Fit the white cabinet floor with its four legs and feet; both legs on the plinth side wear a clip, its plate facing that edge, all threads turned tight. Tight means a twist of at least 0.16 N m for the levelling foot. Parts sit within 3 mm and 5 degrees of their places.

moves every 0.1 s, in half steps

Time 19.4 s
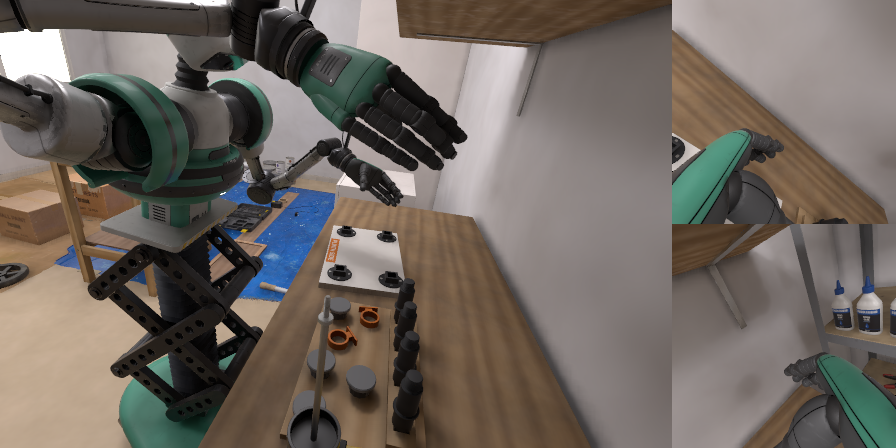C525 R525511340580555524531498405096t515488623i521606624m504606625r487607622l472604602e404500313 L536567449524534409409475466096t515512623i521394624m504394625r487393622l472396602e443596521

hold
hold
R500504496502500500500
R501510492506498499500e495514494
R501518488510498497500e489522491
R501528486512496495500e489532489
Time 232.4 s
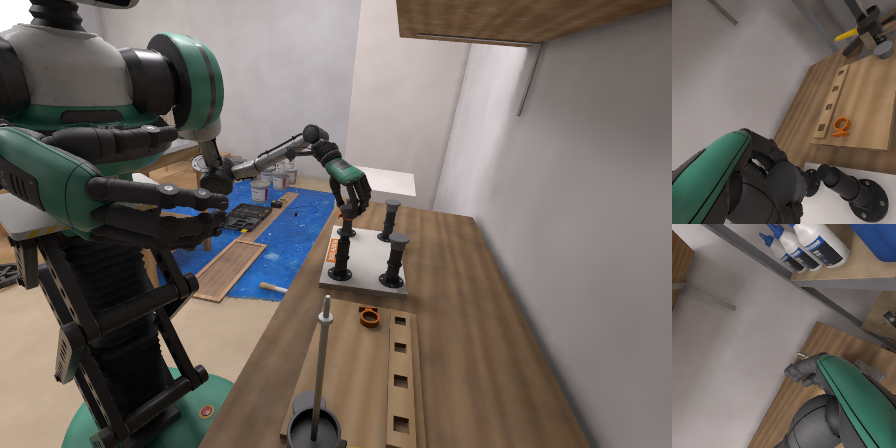C525 R467524325572502569563539433096t515488623i521606624m504606625r487607622l472604602e361578325 L516578443528596492437524574032t515477624i522429625m504431625r488436621l473434609e418576480

L509496589487450509500
L509496587489450511500
L509496587491448513500
L509494587491448513500
L507494585493450515500
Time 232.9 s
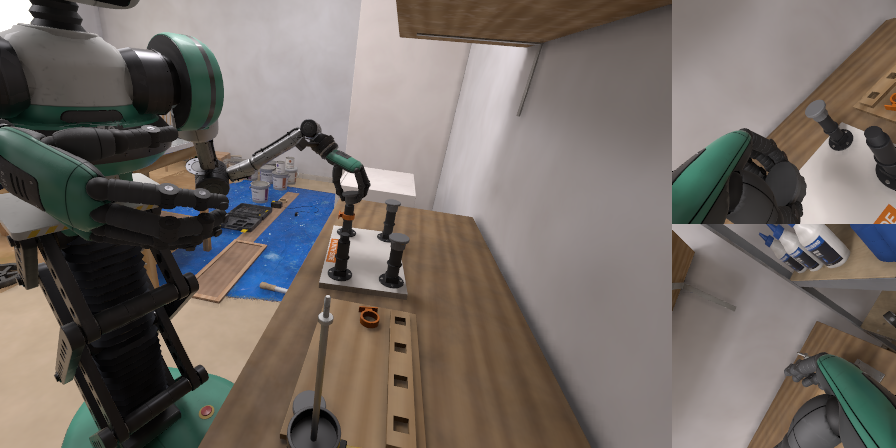C525 R467524325572502569563539433096t515488623i521606624m504606625r487607622l472604602e362578325 L518577466520598494409521534032t515477624i522429625m504431625r488436621l473434609e415577477

L507494583495450516500
L509494583497448518500
L509494583499448518500
L508494577501452518500
L508496569503458516500
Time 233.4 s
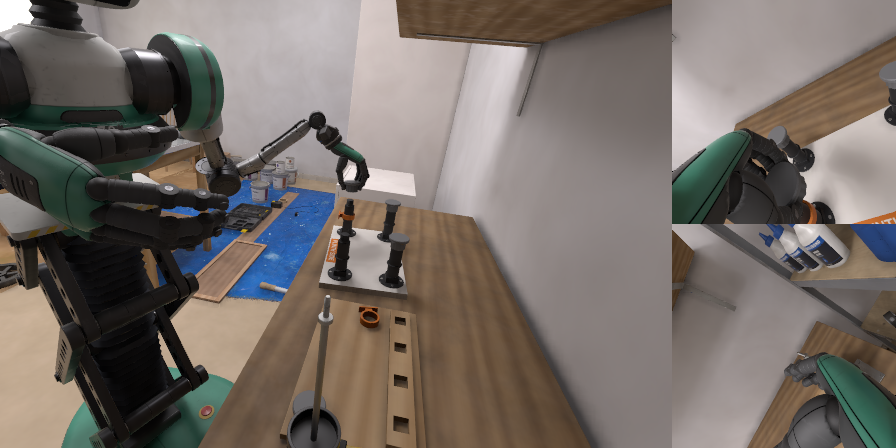C525 R467524325572502569563539433096t515488623i521606624m504606625r487607622l472604602e361578325 L519576488507600497401506490032t515477624i522429625m504431625r488436621l473434609e421576480

L507496557503466514500
L505496541503474510500
L504496524501484506500
L501498510t502485497
hold
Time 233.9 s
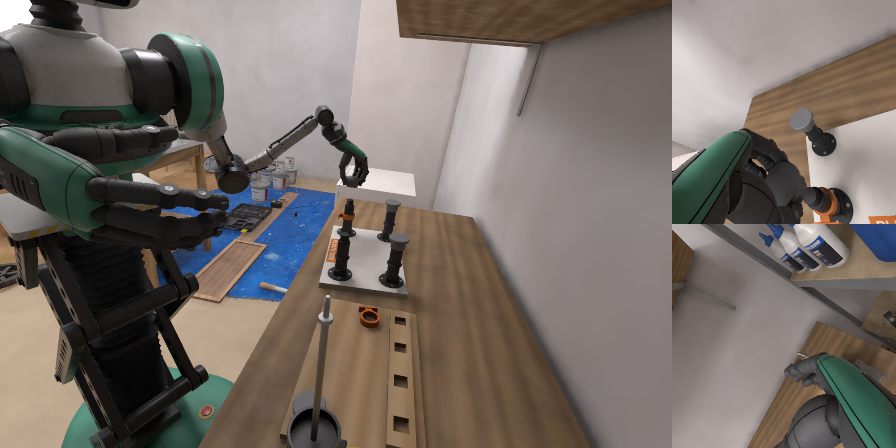C525 R467524325572502569563539433096t515488623i521606624m504606625r487607622l472604602e361578325 L520575496500600499404500473032t516477624i522429625m504431625r488436621l473434609e427574483

L500500498502500500500
hold
hold
L498518500
L498536500
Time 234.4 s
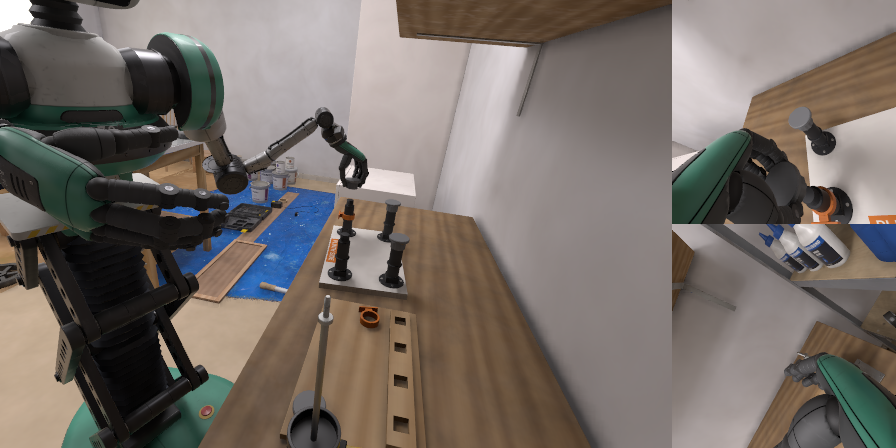C525 R467524325572502569563539433096t515488623i521606624m504606625r487607622l472604602e362578325 L520578496500600500404500473032t516477624i522429625m504431625r488436621l473434609e426574482

L498544500
L498540500
L498534500
L500526500
L500522500
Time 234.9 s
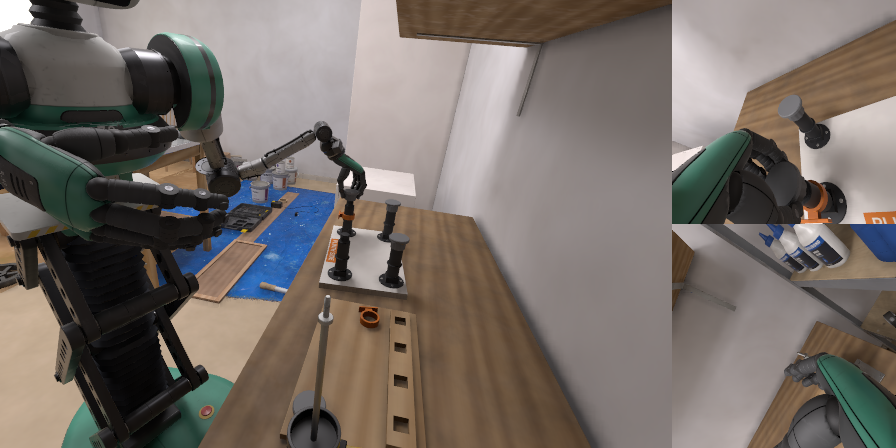C525 R467524325572502569563539433096t515488623i521606624m504606625r487607622l472604602e362578325 L519587496500600500404500473032t516477624i522429625m504431625r488436621l473434609e422576479

L500520500
L500512500
L500504500
hold
hold
L500500500500508500500
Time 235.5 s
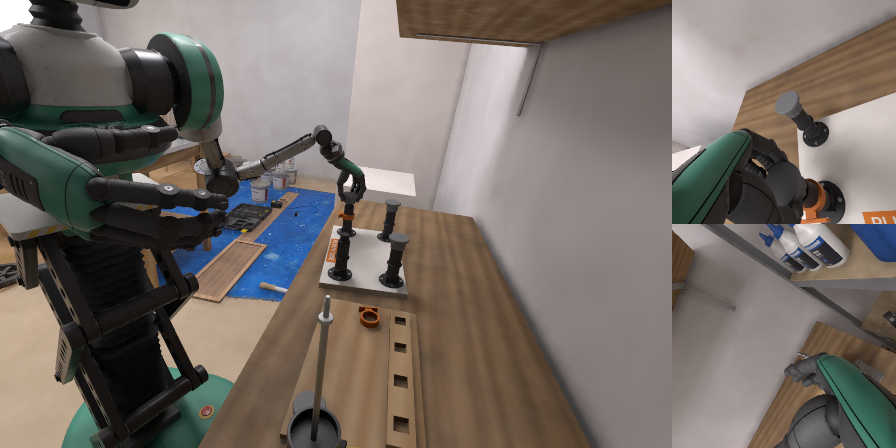C525 R466524325572502569563539433096t515488623i521606624m504606625r487607622l472604602e361578325 L519589496500600500403500474032t516477624i522429625m504431625r488436621l473434609e421576479

L500502500500518500500
L500504500500534500500
L500504500500550500500
L498504500500570500500
L500504500500584500500
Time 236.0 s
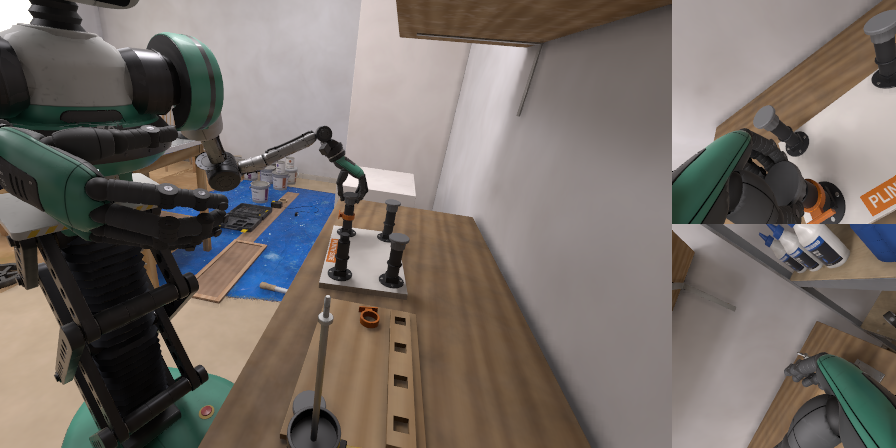C525 R466524325572502569563539433096t515488623i521606624m504606625r487607622l472604602e361578325 L520590496501600500402501519032t517478624i522429625m504431625r488436621l473434609e420573485

L500502502500590502500e533468543
L500502500500590502500
L500504500500590502500
L500504500500592502500
L500502500500592500500
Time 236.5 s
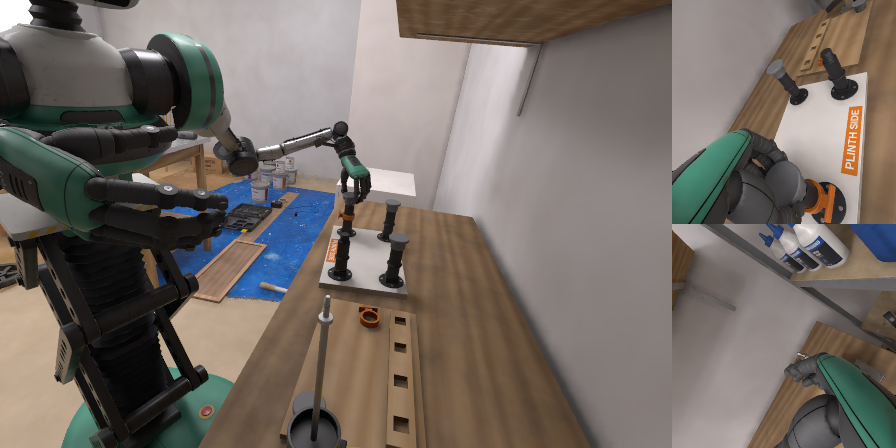C525 R466524325572502569563539433096t515488623i521606624m504606625r487607622l472604602e362578325 L520590496501600500447500585032t517478624i522429625m504431625r488436621l473434609e431563495

L500502500500588500500
L500502500500576502500
L500502500502560502500e544446524
L500502500502536500500
hold
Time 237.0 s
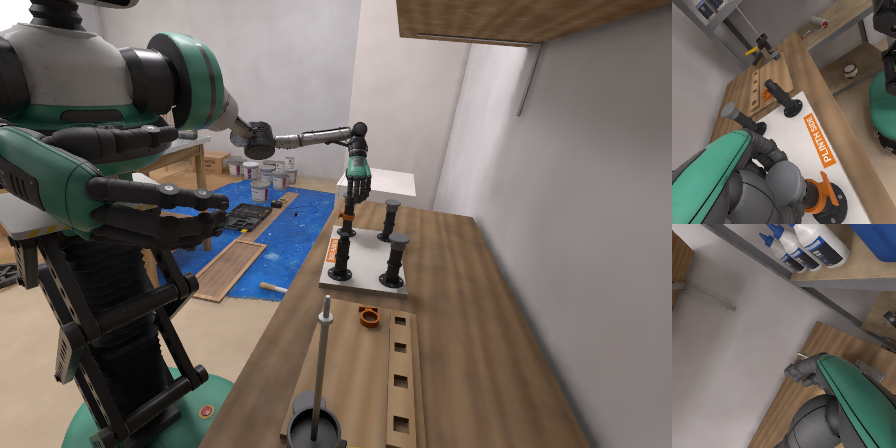C525 R467524325572502569563539433096t515488623i521606624m504606625r487607622l472604602e361578325 L520590495501600500498500600032t517478624i522430625m504431625r488436621l473434609e443551501

hold
hold
L500502500500498502500t500489498i499508498m500504499
L500502500500496502500t500496500i499503500m500501500
L500502500502492500500t500501500i500499500m500499500r500499500l500499500
L500502500502488500500t500501500i500499500r500498500l500498500
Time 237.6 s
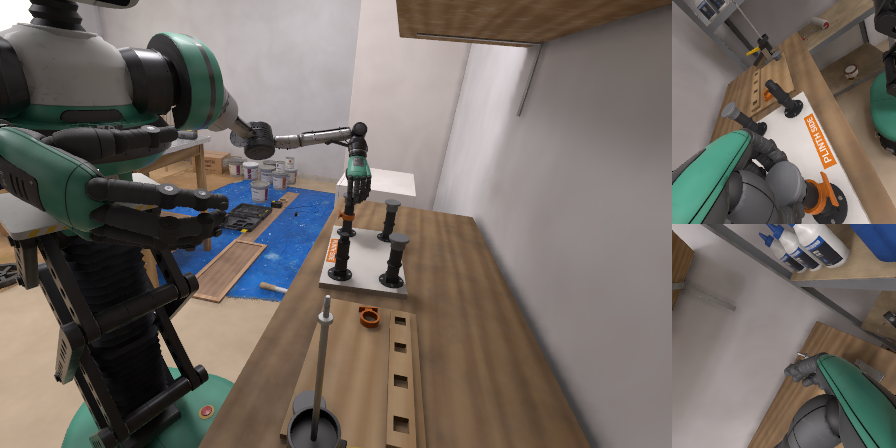C525 R467524325572502569563539433096t515488623i521606624m504606625r487607622l472604602e361578325 L520590495501600499495501600034t516479624i522429626m504431625r488436621l473434609e443551501

L500502500500478502500t500501500i500498500m500498500r500497500l500497500
L500500500500462500500t500502500i500498500m500497500r500497500l500497500
L500500500500434500500t500505500i500494500m500493500r500493500l500493500
L498498500500408500500m500493500r500488500l500488500
L498496500500394500500t499503500
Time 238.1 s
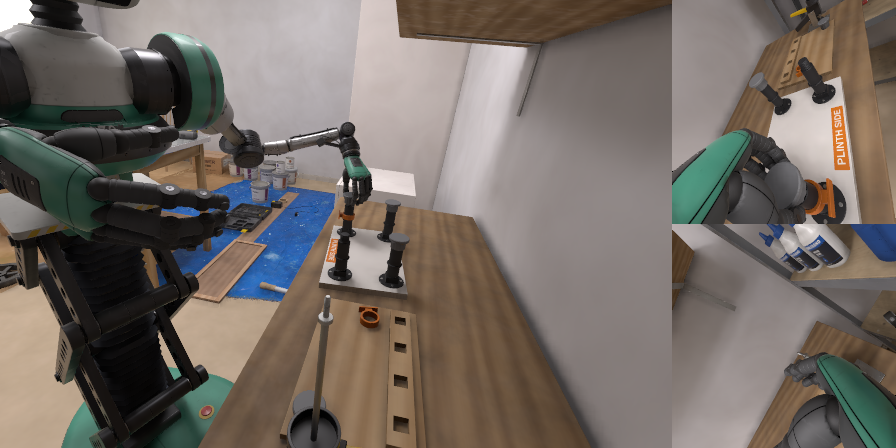C525 R467524325572503569563539433096t515488623i521606624m504606625r487607622l472604602e361578325 L520591495500600500450500587045t516484624i522423626m504424625r488427622l473425610e433559498

L498496500500390500500
L500496500498392500500i499500500
L500496500498392500500
L502496498500392502500
L502498498500392502500
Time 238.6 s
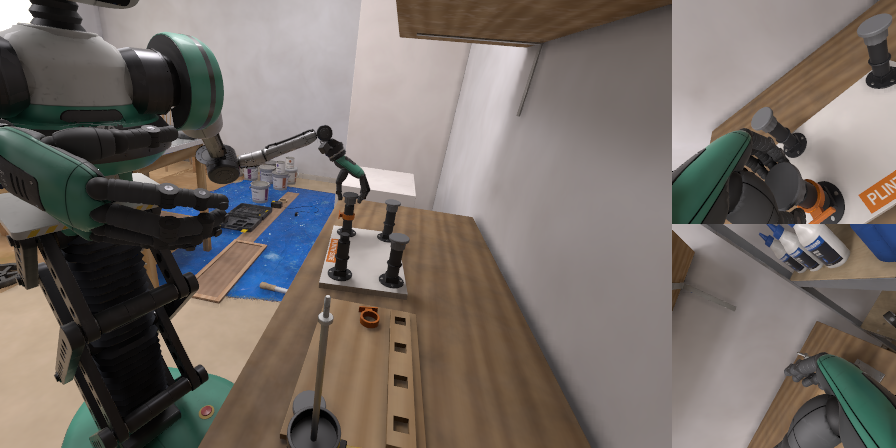C525 R466524325572502569563539433096t515488623i521606624m504606625r487607622l472604602e361578325 L519589496500600500400500505048t515485624i521422626m504422625r488421621l473419609e418570489

L502498500500392500500
L500500500500390500500
L500500498500390502500
L502500498500394502500
L502500500502412502500
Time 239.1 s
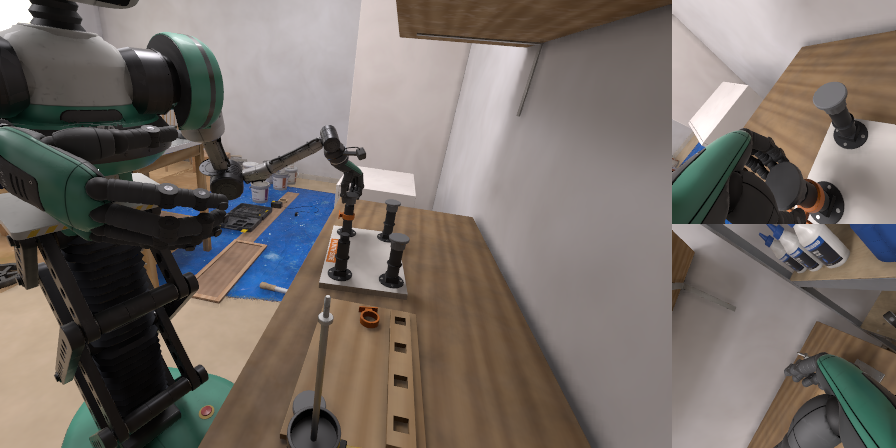C525 R466524325572502569563539433096t515488623i521606624m504606625r487607622l472604602e361578325 L520589496501600499441500419048t515485624i521422626m504422625r488421621l473419609e427577476

L500500500502436504500
L500500500500464504500
hold
hold
Lt500497500i500503500m500503500r500503500l500502500
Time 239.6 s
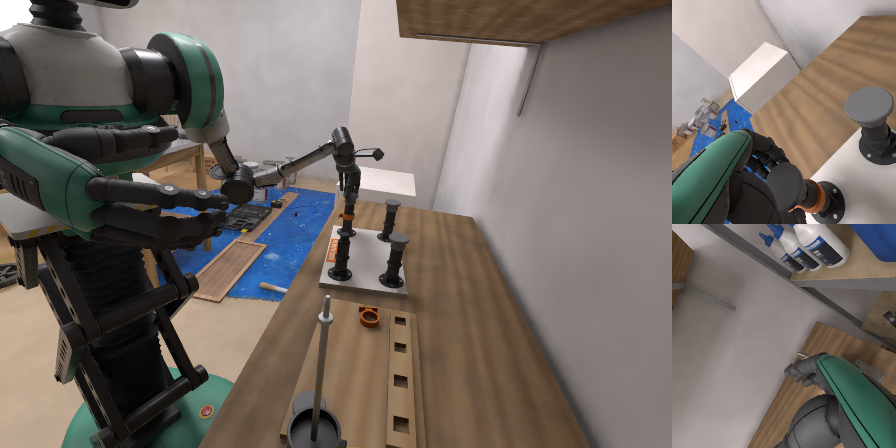C525 R467524325572502569563539433096t515488623i521606624m504606625r487607622l472604602e361578325 L520589496500600500468500405048t515485624i521422626m504422625r488421621l473419609e435578472

L500500500502504502500t500495500i500505500m500505500r500505500l500504500
Li500505500r500505500l500504500
L500500500500504500500t500496500i500506500m500505500r500505500l500504500
Lt499501500i500501500m500505500r500505500l500504500
L498500500500502500500m500505500r500505500l500504500
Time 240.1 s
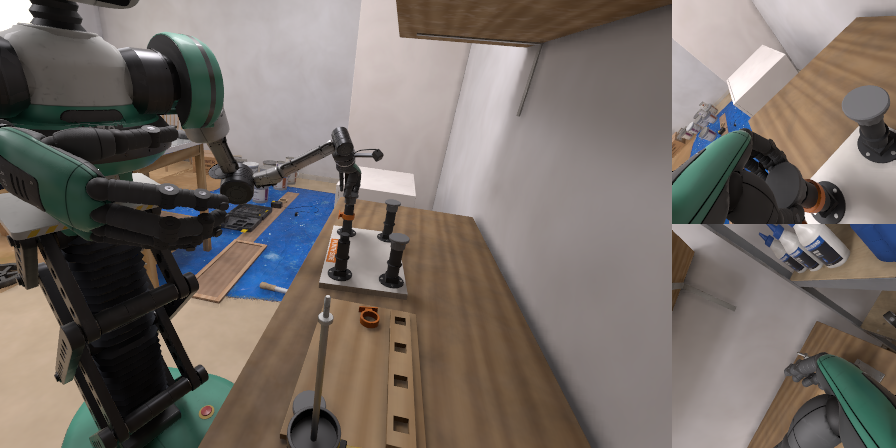C525 R467524325572502569563539433096t515488623i521606624m504606625r487607622l472604602e361578325 L520589496500600500466500406039t515482624i521427626m504429625r488428621l473425609e434578473

L498500500500502500500t500501500m500505500r500505500l500504500
L500502500500504500500t500496500i500503500m501500500r500505500l500506500
L500502500500508500500t501490499i500506499m500500499r500503500
L500502498500512500500
L500502498500528500500t500491499i500505499m500502500
